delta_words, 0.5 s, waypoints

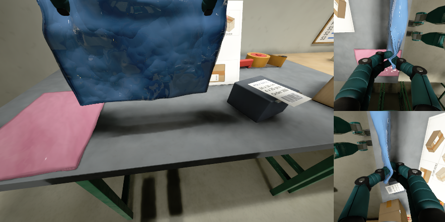R 54 -12 215, 0 100 1, -12 -1 99, 0, tips 0 -7 145, 12 4 146, -12 5 146. L -122 -12 195, 0 100 0, 13 0 -99, 0, tips 0 12 145, 12 -2 146, -12 -1 146. Base. Head -7 40. Camera 235, 0 65 76, 100 0 0

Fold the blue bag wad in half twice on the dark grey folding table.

R right 5 down 56 near 46t500525485i500481490m500480490 L right 6 down 54 near 46t500476487i500518490m500520489 B500500500 E501500
